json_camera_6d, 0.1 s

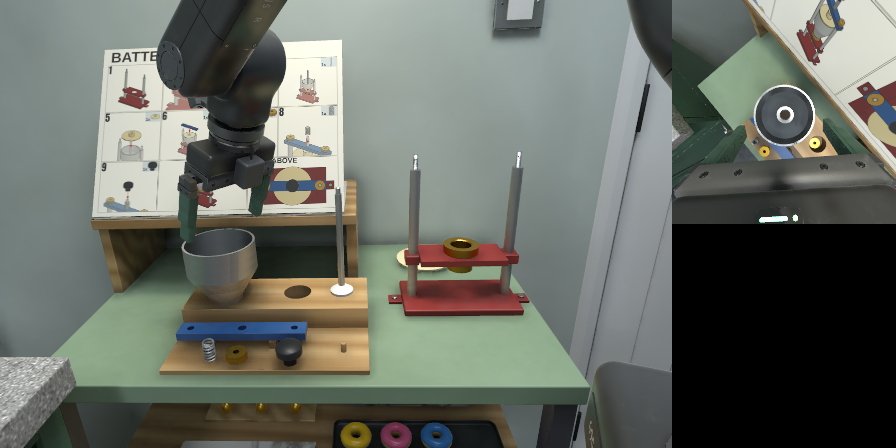R -160 -8 630, -24 80 54, 61 -31 73, 110. Camera 392, -4 -93 -36
{"arm": {"position": [-0.160, -0.008, 0.630], "rotation": [-0.750, -0.513, 0.418, 0.615, -0.306, 0.727], "gripper": 0.110}}

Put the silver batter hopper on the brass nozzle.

{"arm": {"position": [-0.160, -0.007, 0.631], "rotation": [-0.750, -0.512, 0.419, 0.615, -0.306, 0.727], "gripper": 0.110}}
